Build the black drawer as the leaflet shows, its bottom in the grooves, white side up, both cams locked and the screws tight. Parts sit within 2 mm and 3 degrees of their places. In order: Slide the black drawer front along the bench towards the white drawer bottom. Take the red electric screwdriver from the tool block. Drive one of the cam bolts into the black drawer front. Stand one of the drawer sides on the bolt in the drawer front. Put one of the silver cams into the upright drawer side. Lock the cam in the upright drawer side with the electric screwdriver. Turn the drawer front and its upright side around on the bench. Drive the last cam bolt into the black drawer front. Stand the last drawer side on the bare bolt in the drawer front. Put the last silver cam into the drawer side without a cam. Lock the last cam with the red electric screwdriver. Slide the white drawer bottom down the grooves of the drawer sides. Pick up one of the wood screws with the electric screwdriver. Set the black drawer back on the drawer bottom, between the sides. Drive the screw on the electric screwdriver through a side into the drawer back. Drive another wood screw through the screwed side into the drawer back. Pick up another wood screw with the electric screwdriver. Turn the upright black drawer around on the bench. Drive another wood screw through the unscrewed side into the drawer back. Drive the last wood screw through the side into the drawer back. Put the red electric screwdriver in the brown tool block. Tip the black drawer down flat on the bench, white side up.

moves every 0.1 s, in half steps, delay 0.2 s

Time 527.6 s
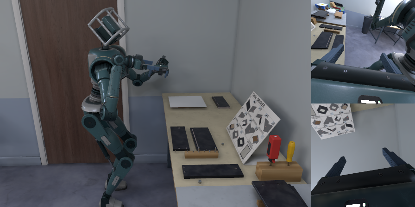C521 R497585639592524532468495595110e432644607 L499627737475525406403498525110e458658817

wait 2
B501497500
B502494500
B503491501
B504489501
B505486501
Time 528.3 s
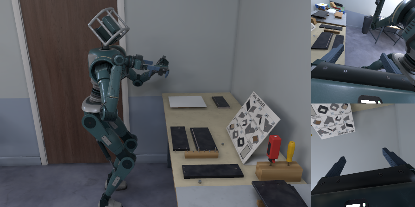C521 R498585637592524532468495595110e432644605 L499627735475525406403498525110e458658815

B505483501
B506481501
B507478501
B508476501
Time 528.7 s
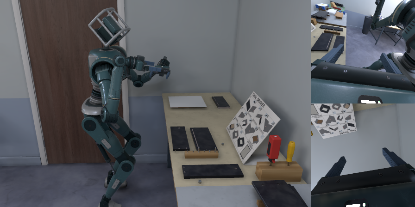C521 R500585630592524532468495595110e435644598 L501627729476525406403498525110e460658808

B509474502
B509472502
B510470502
B511467502
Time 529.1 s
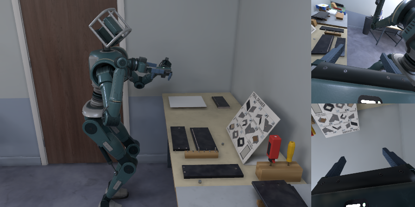C521 R504585620591524533468495594110e439644587 L505627718476525406403498524110e463658797

B511466502
B511465502
B512463502
B513462502
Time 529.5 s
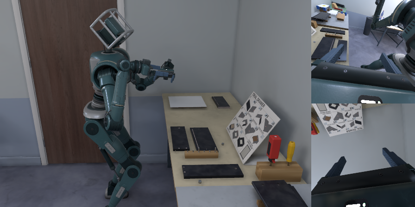C521 R509585606591524533467495594110e444644573 L509627704477525406403498524110e467658783

B513461503
B513460503
B513459503
B513460502
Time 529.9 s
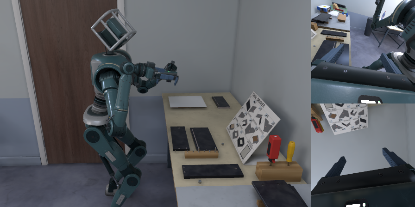C521 R515585590591524534466495594110e450644556 L515627689477525406403498523110e472658767

B513460502
B514459502
B514459503
B513460503
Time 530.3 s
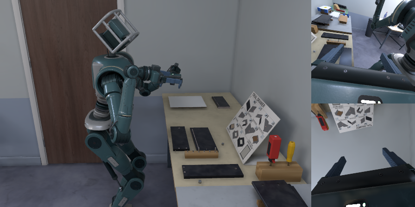C521 R522585573591524534466495594110e457644539 L520627672478525406403498522110e477658750

B513460503
B513462502
B512463502
B512463502
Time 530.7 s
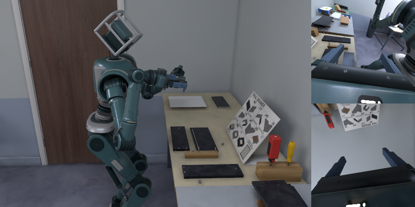C521 R528585557590524535465495594110e464644523 L526627656479525406402498521110e482658734

B512465502
B511467502
B510468502
B510469502
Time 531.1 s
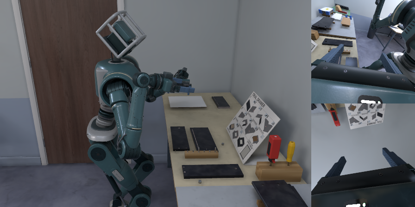C521 R534585543590524536464495593110e470644508 L531627641479525405402498521110e487658719

B509472502
B508475502
B508476501
B507478501
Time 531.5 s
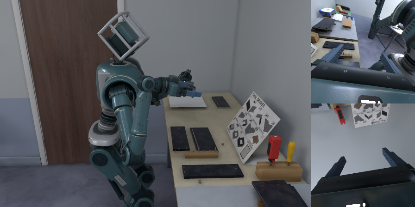C521 R539585531590524536464495593110e475644496 L535627630480525405402498520110e491658707

B506481501
B505484501
B505487501
B504489501
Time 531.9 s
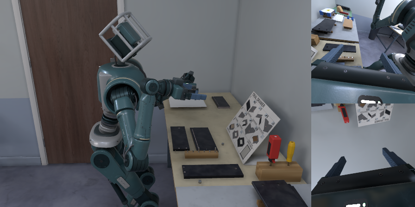C521 R542585523590524537464495593110e478644488 L538627622480525405402498520110e493658699

B503492501
B502495500
hold
hold
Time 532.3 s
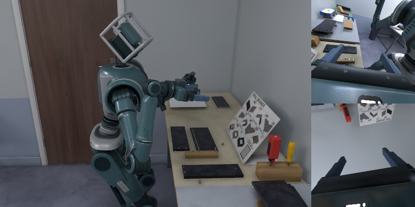C521 R544585520590524537463495593110e480644484 L540627618480525405402498520110e495658696

hold
hold
hold
L503506490506498515477
L507512478511496529474
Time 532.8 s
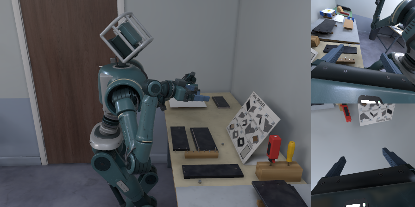C521 R544585520590524537463495593110e480644484 L540627618480525405402498520110e495658696

L509514474514494534500
L507514475514494534500
L507514475515494536500
L506514474516494533500
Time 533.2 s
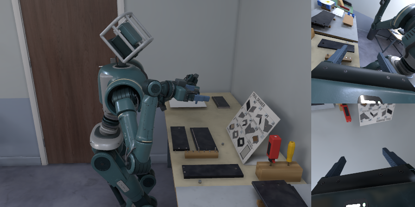C521 R544585520590524537464495593110e480644484 L541629614478529407404477516084e498657695

L506514474516494533500
L505516477516492533500
L505516477517492532500
L505516477519492531500
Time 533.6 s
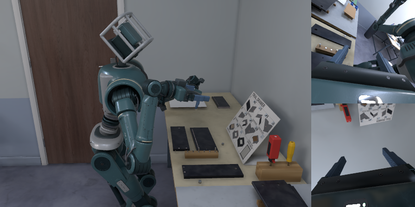C521 R544585520590524537464495593110e480644484 L542632609474533409412452507084e502655693

L504516475519492531500
L504518475519490531500
L505516477519490531500e516494481
L504516478519490531500
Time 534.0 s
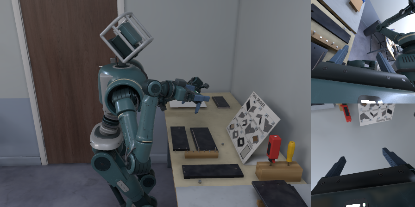C521 R544585520590524537464495593110e480644484 L543636604472540413426433494084e506652691

L504518478521488529500
L504520478522488528500
L505518479522488528500
L502518479522486528500
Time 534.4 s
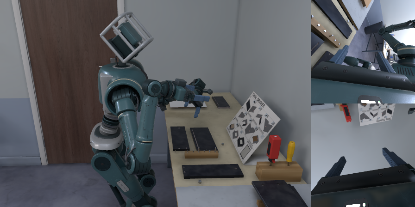C521 R544585520590524537464495593110e480644485 L544640599469546417443421477084e510650687

L503520480521486527500
L502520482523486525500
L503520483523484525500
L505520482525484524500
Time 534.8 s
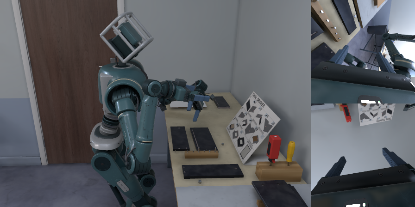C521 R544585520590524537464495593110e480644485 L545644594467553422463417459084e514648684

L505520482523484523500
L503522483523482523500
L502522486525480522500
L504520488525480522500
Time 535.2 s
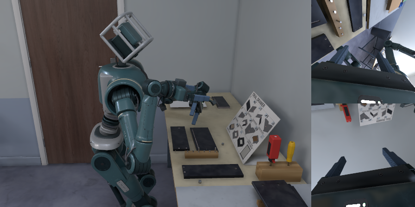C521 R544585520590524537464495593110e480644485 L546648591467561428484421441084e517646681

L505522489524480520500
L505522489524480520500
L507522490525480519500
L506522491524478517500
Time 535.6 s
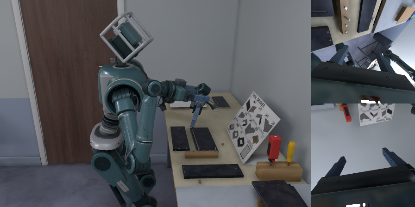C521 R544585520590524537464495593110e480644485 L547653588467568434505432427084e519643678

L507522493526476516500e509496481
L507522493526476516500
L508520494525476514500
L508520497524476513500
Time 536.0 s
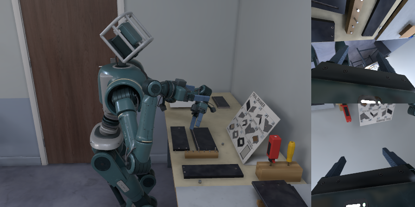C521 R544585520590524537463495593110e480644484 L548658586469576442526449418084e522642674

L508520497525474512500
L510522498524474510500
L512520499524474510500
L511520502524474510500
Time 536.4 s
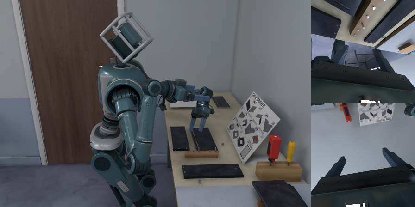C521 R544585520590524537463495593110e480644484 L550662586472583451546467418084e523640671

L511520502523472508500
L512520504523470505500
L513518505523470505500
L516516506522470504500
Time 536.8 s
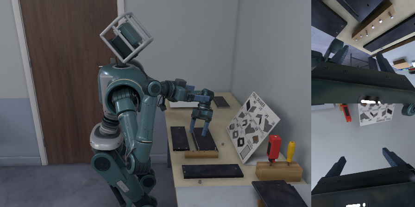C521 R544585520590524537464495593110e480644484 L553666586475588460564484425084e525638668

L516518506522470504500
L516516508521470502500
L517514510520470501500
L520514511522468499500
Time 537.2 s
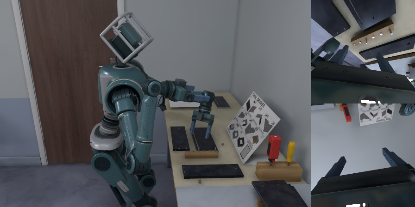C521 R544585520590524537463495593110e480644484 L556670587481594471580498440084e526636665

L520514511520468498500
L520512511520468498500
L521510512519468496500
L522510514518468495500
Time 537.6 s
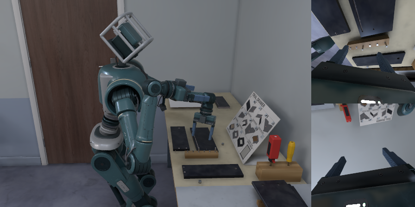C521 R544585520590524537464495593110e480644484 L560673590487597481592504460084e527634663

L522510517518468495500
L523506515517468493500
L523506515516468491500
L520506515514470492500
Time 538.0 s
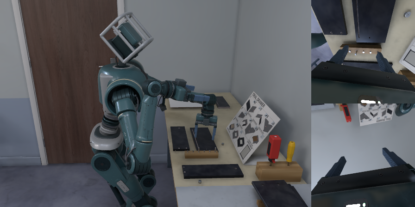C521 R544585520590524537463495593110e480644484 L565675593495600492599504484084e528632660

L514504510509480496500
hold
hold
L500500500
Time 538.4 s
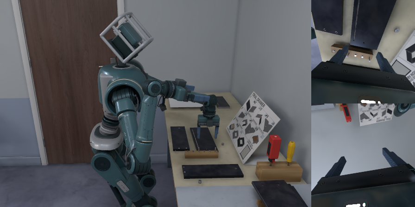C521 R544585520590524537463495593110e480644484 L569675595500600500600500502084e529631659

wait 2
L501526504
L503552508
L504564509
L503560508
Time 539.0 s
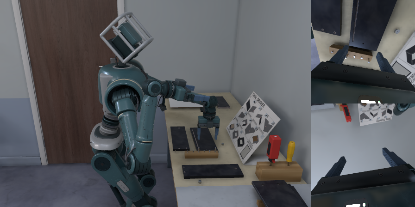C521 R544585520590524537463495593110e480644484 L569681596500600500600500502084e528633659

L502552506
L501542504
L500534500
L499528498
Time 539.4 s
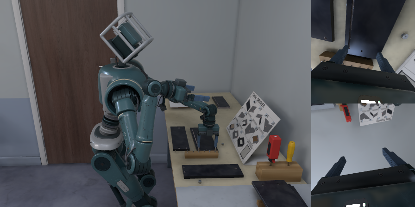C521 R544585520590524537463495593110e480644484 L569692597500600500600500502084e526637659

L499520498
L497518502
hold
hold
L494520526500512503500
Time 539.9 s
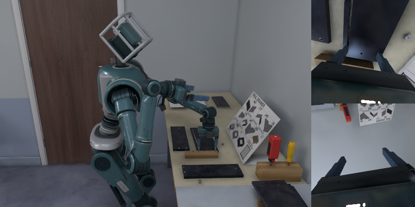C521 R543585520590524537463495593110e480644484 L570693597501600500600499502084e525637659

L494522551500524503500e490516544
L493524566501528502500
L492524565501528502500
L493524566501526502500
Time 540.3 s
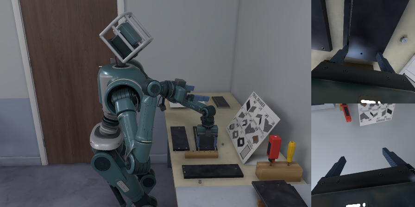C521 R543585520590524537463495593110e480644485 L569693604501600499599499488084e524639666

L495524569501526502500
L495524569501526502500
L495524569501526502500
L494524571501526502500
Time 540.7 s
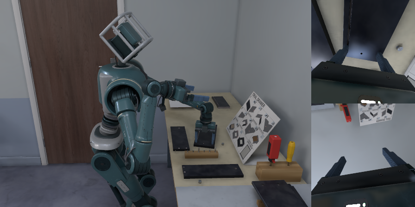C521 R543585520590524537463495593110e480644485 L569693616501600499595499470084e523638677

L494524571503524500500
L491524570503524500500
L490524569500524500500
L490522569500524500500
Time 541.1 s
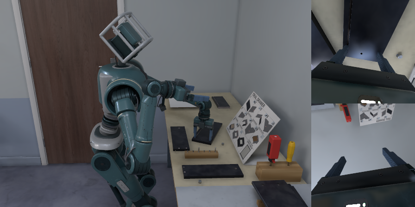C521 R543585520590524537463495593110e480644485 L568693629501600500588500453084e520637688

L488522567500524500500
L490522569500522500500
L490522569500522500500
L491522567500522500500
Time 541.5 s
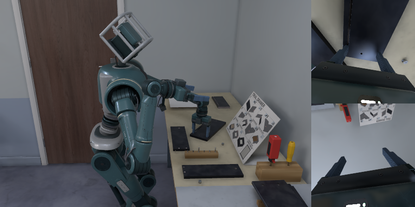C521 R543585520590524537463495593110e480644485 L566694642500600500579500439084e516635698

L491522567500524500500
L493522566500522500500
L494522568498522501500
L494522568498522501500
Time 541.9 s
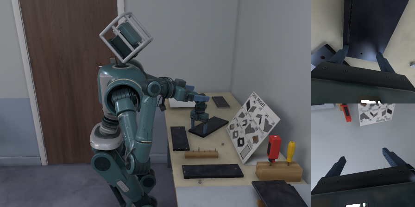C521 R543585520590524537463495593110e480644485 L565694654501600501568500427084e511632707

L494522568498522501500
L494522568500522500500
L495522569500520500500
L496522567498520501500
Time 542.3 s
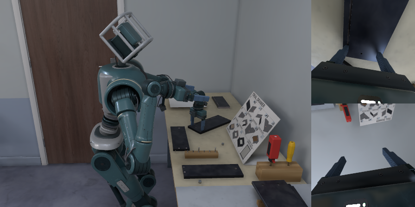C521 R543585520590524537463495593110e480644485 L565694667501600501556500417084e506630713

L497522568498520501500
L498522567498520501500
L498522567498520501500
L500522566498520501500
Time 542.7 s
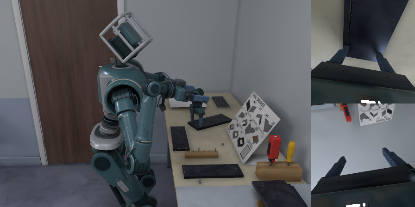C521 R543585520590524537463495593110e480644485 L565694680500600501543500410083e501627718

L500522566498520501500
L501522568498520501500
L500522566498520501500
L502522565498518501500
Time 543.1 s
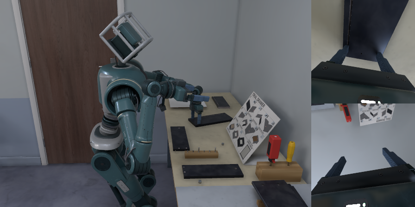C521 R543585520590524537463495593110e480644485 L566694692500600501529501404083e498625722

L502522565498518501500
L503522559498518501500
L502522555498516501500
L503522552498514501500
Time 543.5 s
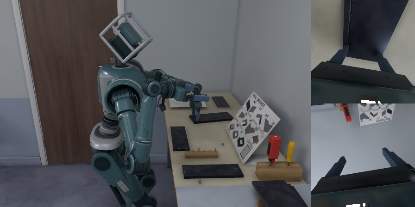C521 R543585520590524537463495593110e480644485 L567694705500600501516501401083e496623724

L503522549498514501500
L505522548498512501500
L504522544498512501500
L499522530
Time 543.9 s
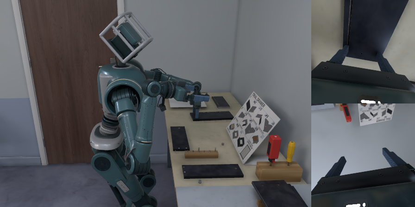C521 R543585520590524537463495593110e480644485 L569694715500600501506501400083e496622724

L496522512
hold
hold
L495488503
L497454502
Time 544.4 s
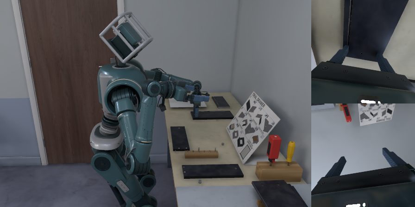C521 R543585519590524537463495593110e480644485 L570694718500600501502501400083e496622724

L503424500
L500422497
L500450500
L500482500
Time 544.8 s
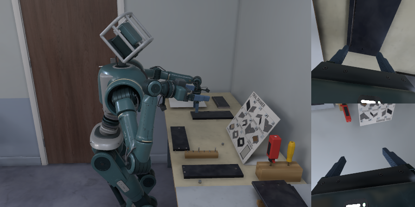C521 R544585520590524537463495593110e480644484 L569681718500600500503500400084e494618726

L500498500
hold
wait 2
B500499503
B499496511
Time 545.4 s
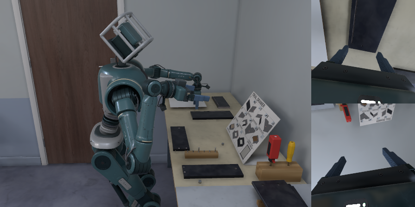C521 R544585520590524537463495593110e480644484 L569679718500600500503500400084e494617727

B497492523
B496487536
B495483547
B494479556
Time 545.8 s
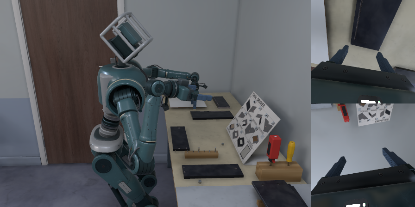C521 R548585523587524542458495590110e486644484 L561679723500600500509500400084e486617726

B493476565
B493474572
B493472576
B493472578
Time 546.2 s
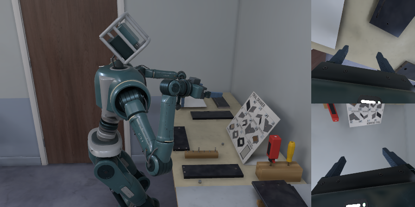C521 R559585533578524558442495581110e506644483 L534679732500600500527500404084e460617721

B493471579
B493472577
B493473574
B493476568
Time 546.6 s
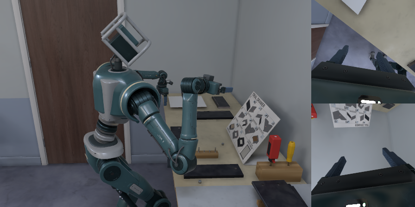C521 R570585549563524574425495565110e530644487 L500679736500600500549500413084e430617709

B494478560
B495482551
B496485541
B496489529
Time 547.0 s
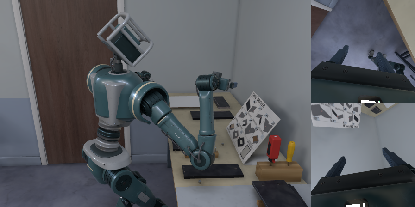C521 R576585562548524584414495551110e547644495 L473679734500600500564500423084e409617694

B498494517
hold
hold
hold
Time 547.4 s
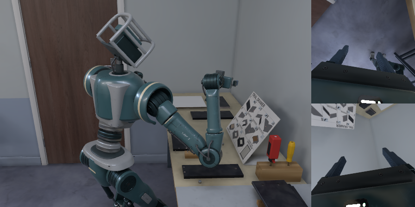C521 R577585567543524587411495545110e553644498 L464679732500600500568500427084e403617689

hold
hold
hold
R511476492502508513465
R523454481507514527500
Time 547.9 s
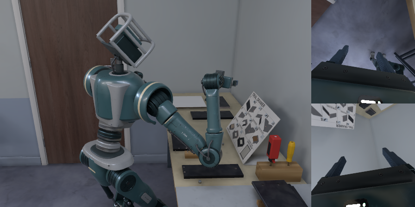C521 R577585567543524587411495545110e553644498 L465679732500600500568500427084e403617689

R530444476509518533500
R528450478507518534500
R529452479507518534500
R528458478509518533500
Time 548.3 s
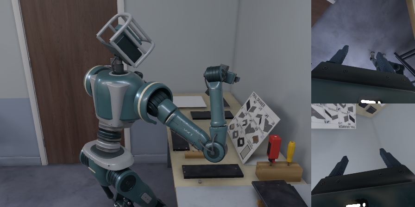C521 R582576563547529583419476554086e558629491 L465679732500600500568500427084e403617689

R528464478507518531500
R527468479507518531500
R528472480509520533500
R528476480507518534500
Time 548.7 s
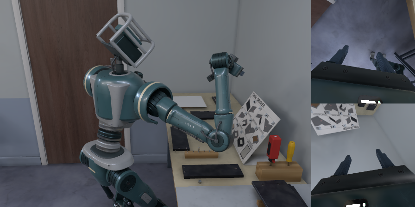C521 R588568558549537579435455562075e558615485 L465679732500600500568500427084e403617689

R528482478506518533500
R528488478507518531500
R527494479507518531500
R527496479507518534500
